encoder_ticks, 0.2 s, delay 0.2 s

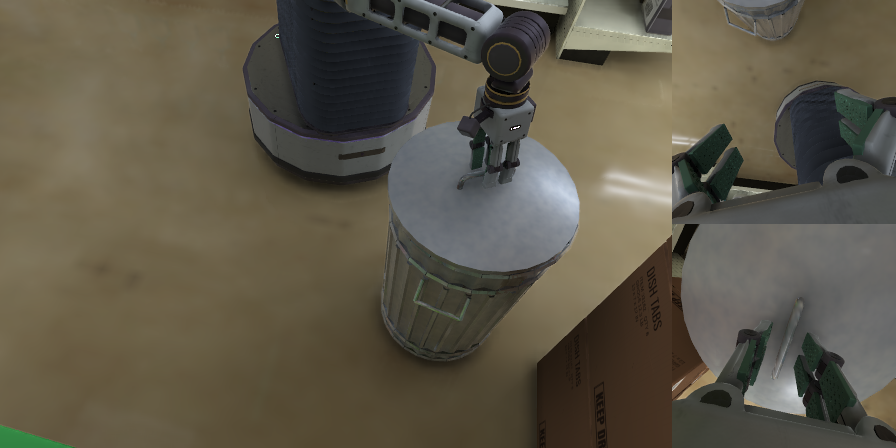R joints 76 -11 -66 33 -121 83 -53, 730 93 601, 13 7 -99, -99 -5 -13, 39. L joints 89 53 -77 133 -82 99 -99, 376 134 747, 0 0 -100, 0 -100 0, 112. Torso joints 34. Camera 1224 -308 1272, -54 14 -83, 23 97 1
2909,1928,1293,2427,668,2994,1447,39,3066,2646,1169,3561,1115,3177,921,112,34

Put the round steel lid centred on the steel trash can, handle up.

2940,1975,1341,2542,664,3094,1488,105,3064,2647,1168,3562,1113,3176,921,112,35
